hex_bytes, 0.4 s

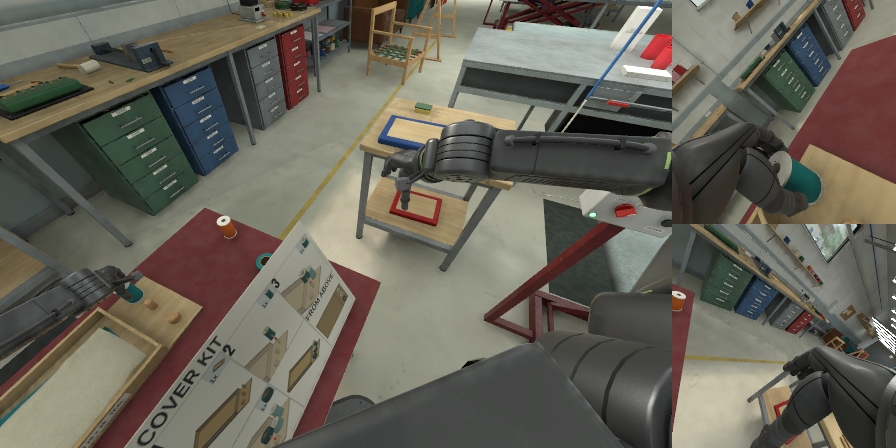R 127 361 404, -4 99 14, -31 -14 94, 81, tips 13 -11 103, 18 86 105, 3 90 106, -10 90 102, -23 88 86. L -560 618 296, -9 99 5, 68 10 -73, 50, tips 13 -8 105, 18 -70 105, 3 -71 106, -11 -71 103, -23 -73 92. Base. Head -18 50. Camera 680, 0 77 64, 100 0 0

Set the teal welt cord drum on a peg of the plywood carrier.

8008008008008008000008008008008008008008008008008008008008008008007DA7F26AA800800800616800800800800800800800800800800800800800800800800800800800800
